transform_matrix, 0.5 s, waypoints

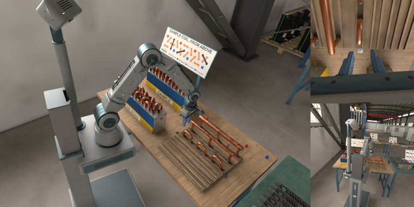R 527 -81 136, -1 0 -100, -95 -32 1, 34. Base. Camera -142 -850 1097, 38 67 -64, 89 -45 6
matrix: 0.320 -0.947 -0.014 0.527 -0.947 -0.320 0.002 -0.081 -0.006 0.013 -1.000 0.136; gripper: 0.034
base: 0.000 0.000 0.000

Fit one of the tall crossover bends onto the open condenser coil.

matrix: 0.202 -0.979 -0.009 0.542 -0.979 -0.202 -0.003 -0.105 0.002 0.009 -1.000 0.066
base: 0.000 0.000 0.001
